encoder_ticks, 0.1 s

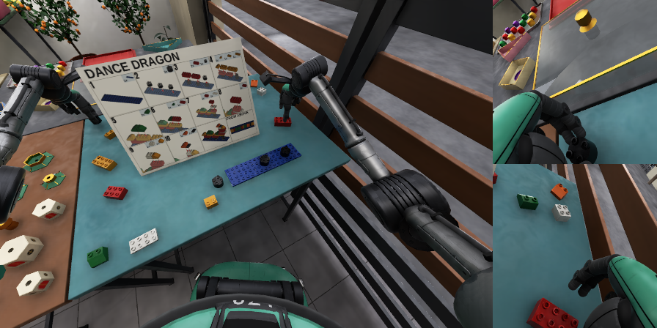R joints 59 14 -35 77 18 -79 30, 678 -107 835, 1 0 -100, 100 0 1, 59, tips 15 10 124, 24 84 125, 7 84 125, -10 40 66, -22 40 59. L joints 65 48 -26 45 31 -63 31, 637 616 822, 1 -1 -100, -70 -71 0, 26, tips 15 -25 124, 23 -65 125, 7 -66 125, -10 -40 65, -22 -39 59. Torso joints 191. Base. Head 3 44. Camera 162 5 1226, 57 4 -82, 5 -100 -1
2724,2202,1651,2925,2249,1147,2389,59,15,10,124,24,84,125,7,84,125,-10,40,66,-22,40,59,2785,2593,1752,2563,2403,1333,2399,26,15,-25,124,23,-65,125,7,-66,125,-10,-40,65,-22,-39,59,191,0,0,2048,2082,2549

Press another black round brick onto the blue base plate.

2724,2202,1651,2926,2249,1147,2389,60,15,10,124,24,84,125,7,84,125,-10,40,65,-21,40,58,2827,2612,1761,2603,2405,1259,2382,10,17,-45,119,23,-56,123,5,-56,121,-10,-40,62,-20,-40,56,191,0,0,2048,2082,2548
